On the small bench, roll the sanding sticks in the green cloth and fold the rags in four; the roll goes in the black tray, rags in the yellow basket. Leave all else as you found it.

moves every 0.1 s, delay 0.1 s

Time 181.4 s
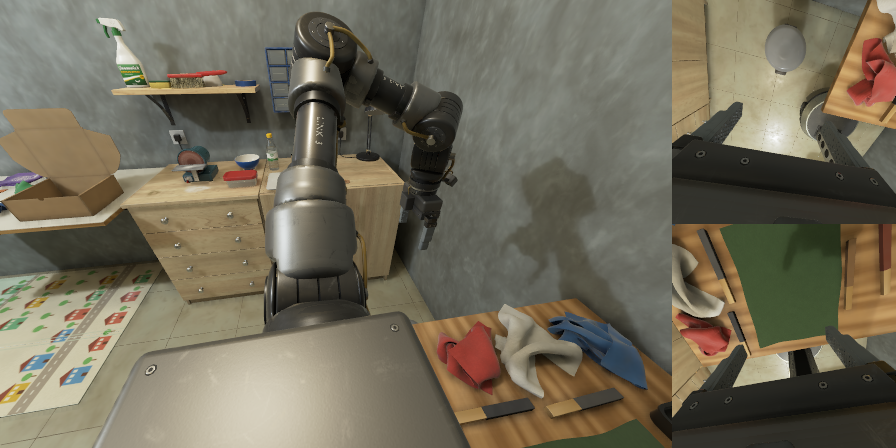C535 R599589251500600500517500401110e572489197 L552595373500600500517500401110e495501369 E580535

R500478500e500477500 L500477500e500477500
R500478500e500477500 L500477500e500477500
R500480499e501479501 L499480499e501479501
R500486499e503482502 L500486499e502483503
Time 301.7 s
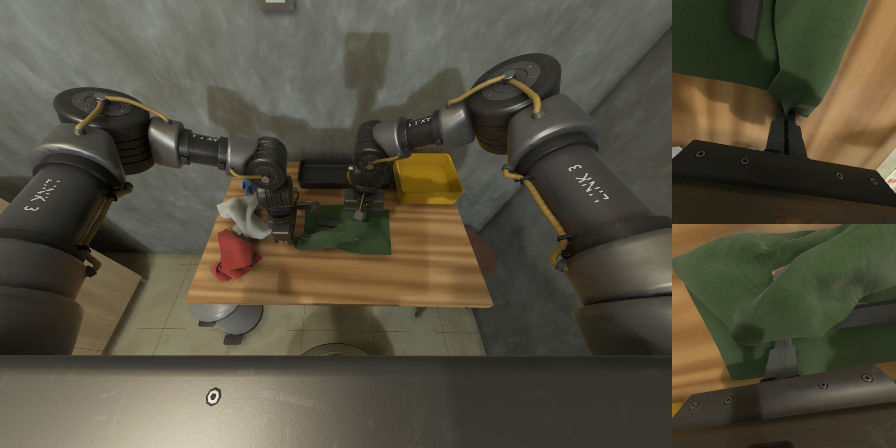C555 R520650356500600501400500502000e564544331 L467651339500600500497500400002e415553330 E500555

hold
hold
hold
hold
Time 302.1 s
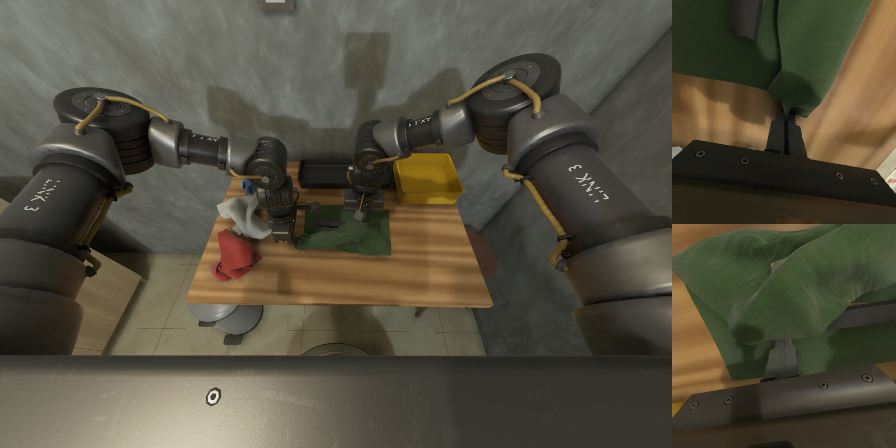C555 R520650356500600501400500502000e564544331 L467651339500600500497500400002e415553330 E500555

hold
hold
hold
hold
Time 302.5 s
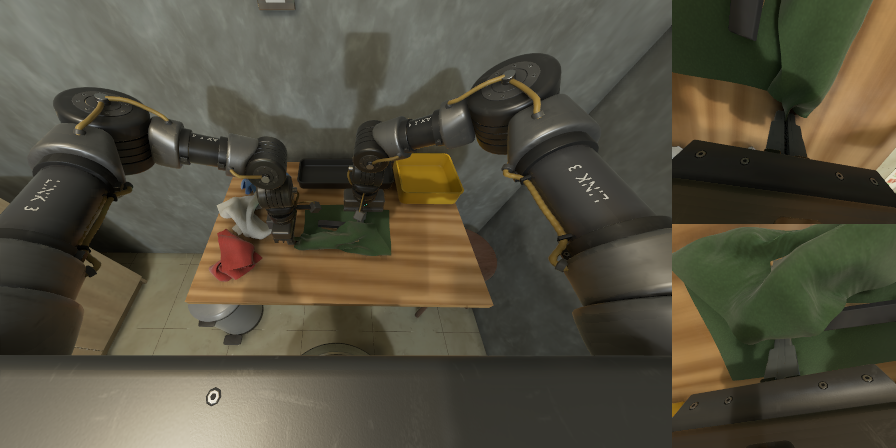C555 R520650356500600501400500502000e564544331 L467651339500600500497500400002e415553330 E500555

hold
hold
hold
hold
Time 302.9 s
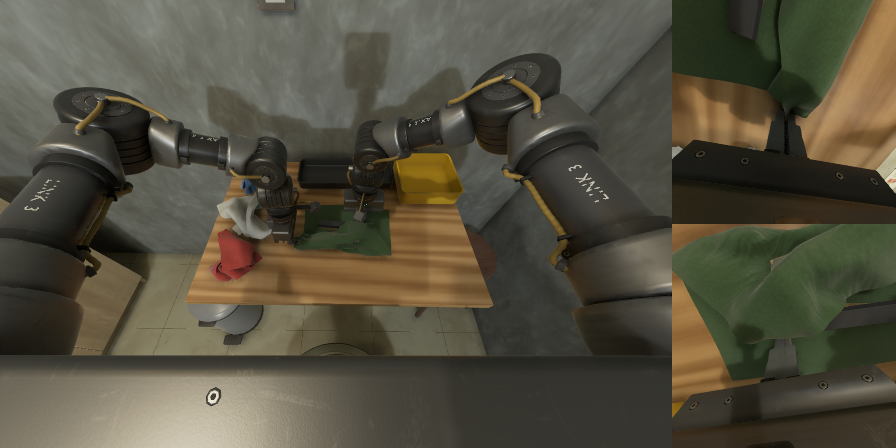C555 R520650356500600501400500502000e564544331 L467651339500600500497500400002e415553330 E500555

hold
hold
hold
hold
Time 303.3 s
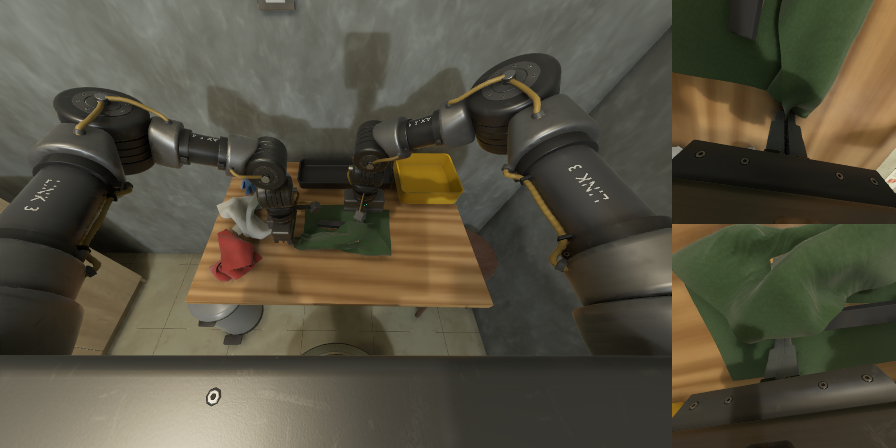C555 R520650356500600501400500502000e564544331 L467651339500600500497500400002e415553330 E500555

hold
hold
hold
hold
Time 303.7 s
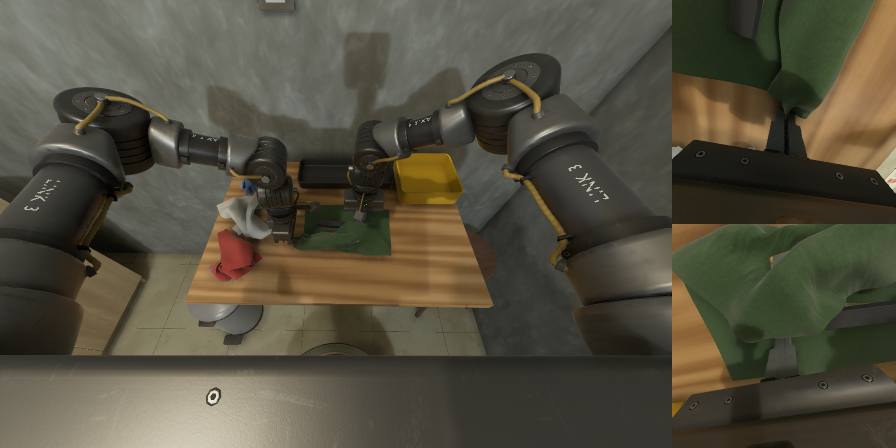C555 R520650356500600501400500502000e564544331 L467651339500600500497500400002e415553330 E500555

hold
hold
hold
hold
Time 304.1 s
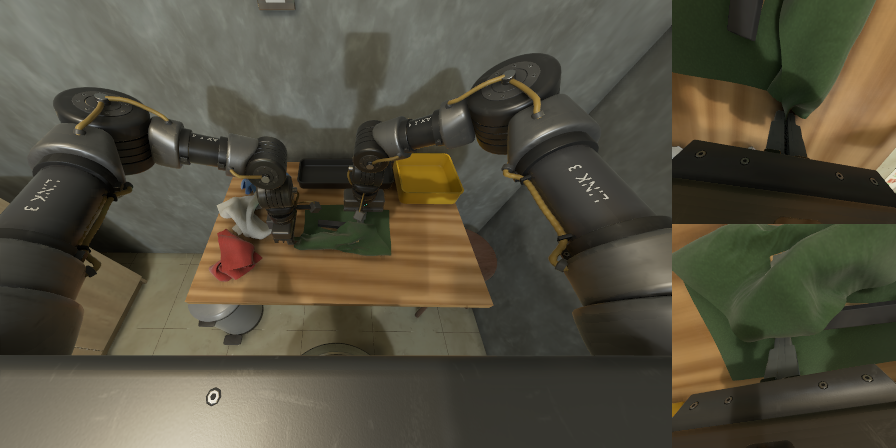C555 R520650356500600501400500502000e564544331 L467651339500600500497500400002e415553330 E500555

hold
hold
hold
hold
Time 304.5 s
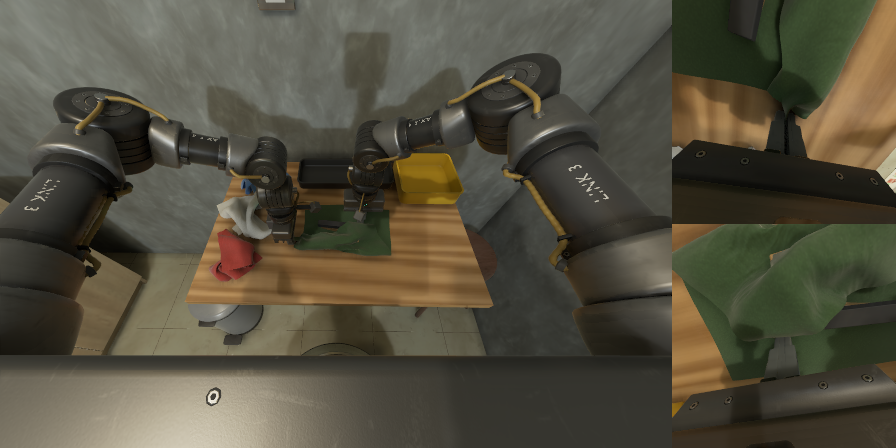C555 R520650356500600501400500502000e564544331 L467651339500600500497500400002e415553330 E500555

hold
hold
hold
hold
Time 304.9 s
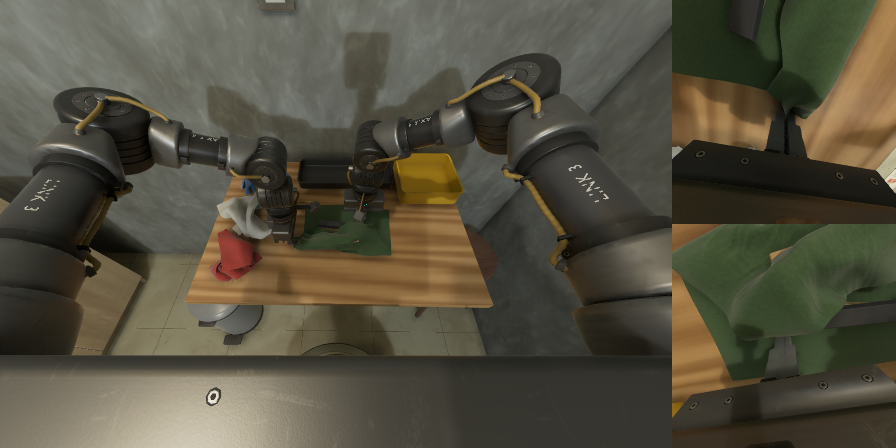C555 R520650356500600501400500502000e564544331 L467651339500600500497500400002e415553330 E500555

hold
hold
hold
hold
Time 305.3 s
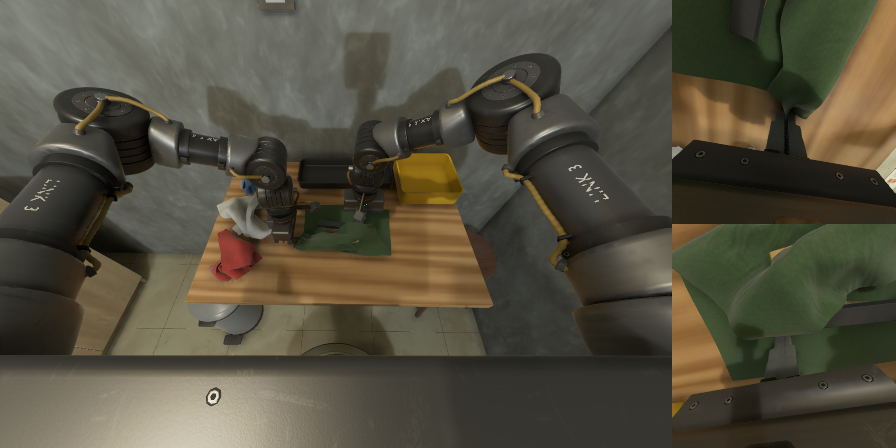C555 R520650356500600501400500502000e564544331 L467651339500600500497500400002e415553330 E500555

hold
hold
hold
hold
R500495500
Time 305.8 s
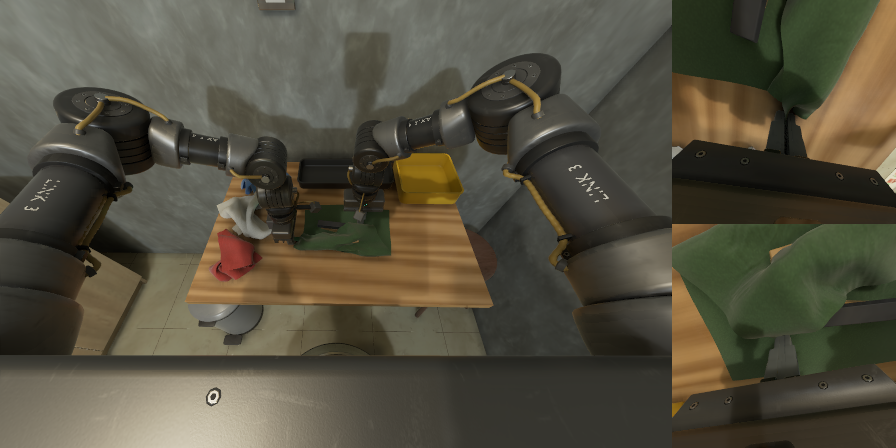C555 R520650356500600501400500502000e564544331 L467651339500600500497500400002e415553330 E500555

R500490501
R501481502
R502474502499501499540 L500500500
R505470501500504499540 L500497500
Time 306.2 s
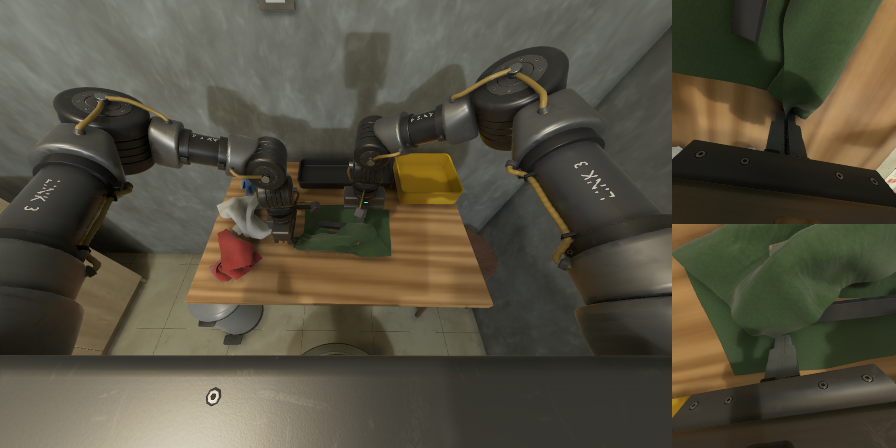C555 R520646357500600501400500502000e565542331 L467651339500600500497500400002e415553330 E500555

R508470498500508500540 L500493499
R512476495500513500540 L501485498
R514483493500516500528 L502478497
R515489492500517500500 L502473498
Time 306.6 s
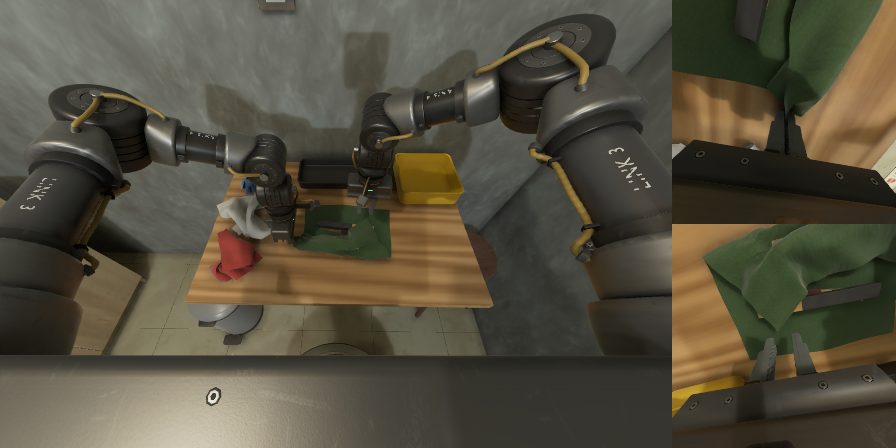C555 R523635356500600501401500513030e570534330 L467648339500600500497500400002e414551330 E500555

R514491492499517500500 L501473497
R515491492499517500500e516494497 L501472497
R514491491500517500500e517492496 L502473495499500499500
R515491491500517500500 L503472493e498474497
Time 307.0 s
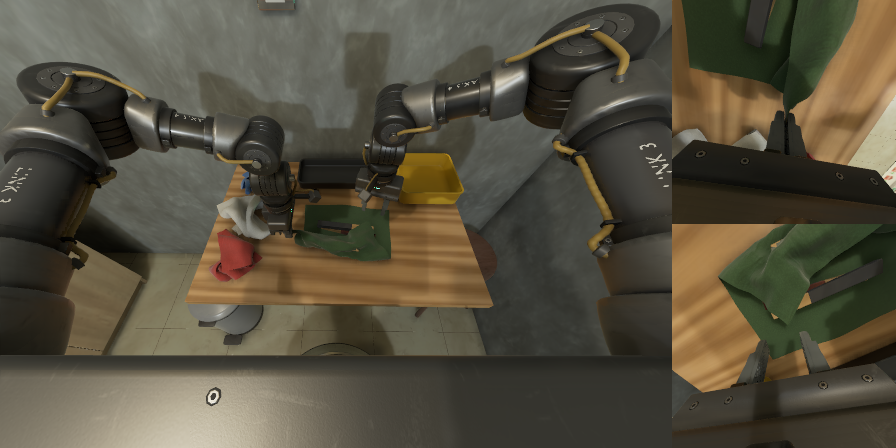C555 R529631353500600500406500535044e577532329 L467638338500600500498500400002e413544329 E500555

R515492491500517500500 L503473491498500498500e499468495
R515492491500517500500 L503474488497500498500
R515492491500517500500 L503477485496500497500
R513491493500515500500 L503478482495499496500
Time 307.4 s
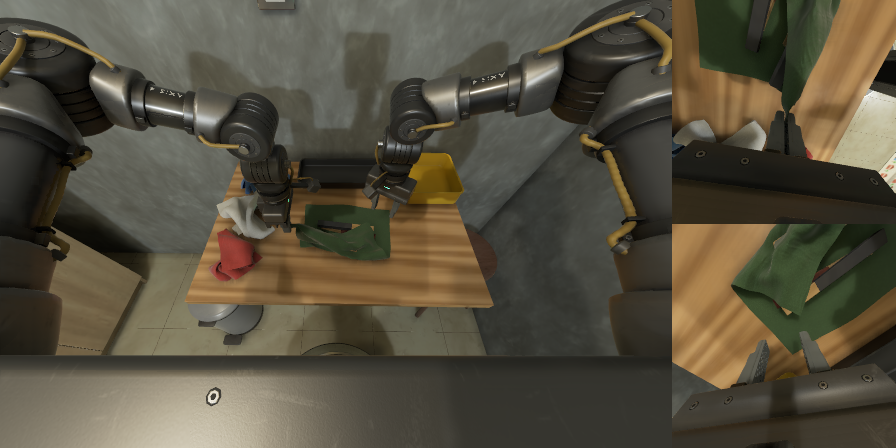C555 R535627349500600500417500556044e584529327 L469627334502600498498498400002e412533328 E500555

R510493494499513500500 L503480480494499495500
R507496495499510500500 L504481478494500494500
R505498496500506500500 L504483477494500494500
R503499498500503500500 L504488474494500494500
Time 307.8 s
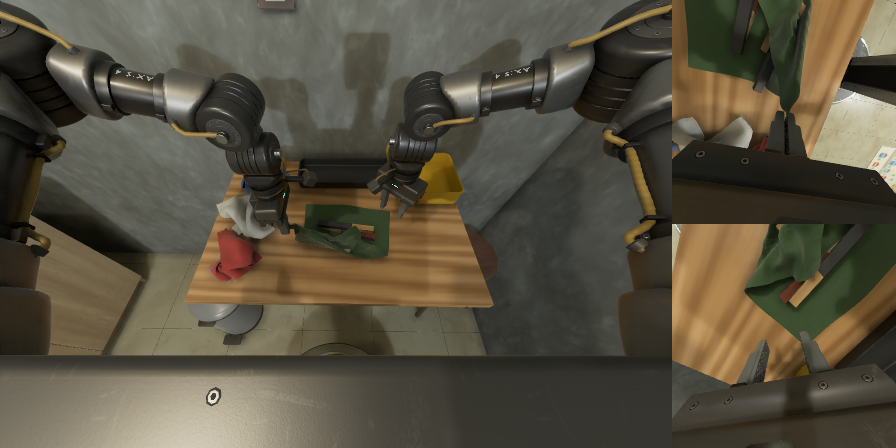C555 R539624347500600500429500571044e590528326 L470618327509599491498491400002e407529325 E500555

L503493473494499495500
L502500472496499496500e489505498
L501507473497500497500e495505499
R500500500 L500513475e497511502
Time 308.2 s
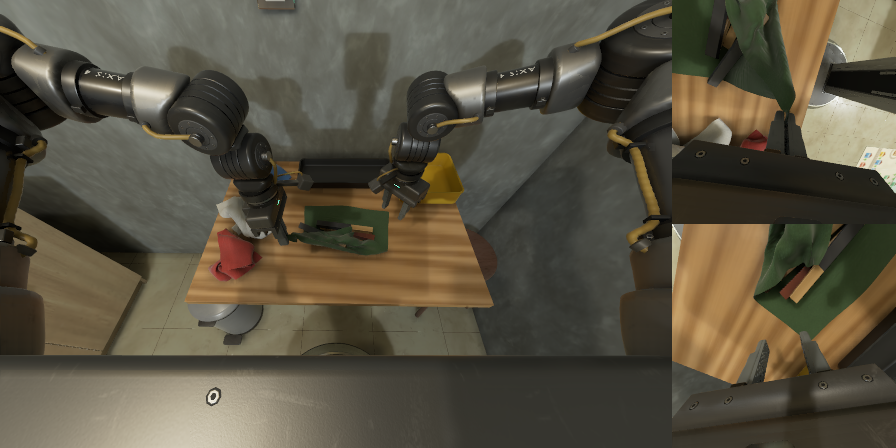C555 R540624346500600500431500573044e591528325 L471615316516598485498485401002e402530324 E500555

L500517478e501514503
L499518480499500500500
L499520480
L499517482
